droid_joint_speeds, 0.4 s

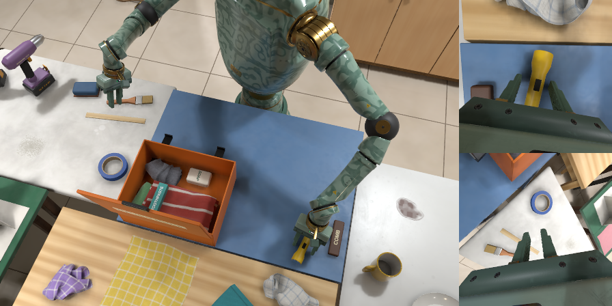R joints 51 26 -40 93 80 -116 -19, 559 -175 210, 33 11 -94, 93 11 34, 22. L joints -1 73 -29 80 75 -39 38, 363 601 19, 35 13 -93, 35 -93 0, 55. Torso joints 410. Base. Camera 774 737 1368, -29 -37 -88, -76 65 -2

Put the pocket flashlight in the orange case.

[0.00, 0.00, 0.00, 0.00, 0.00, 0.00, 0.00, 0.80, 0.00, 0.00, 0.00, 0.00, 0.01, 0.00, -0.01, 0.54, 0.000, 0.000, 0.000, 0.000]
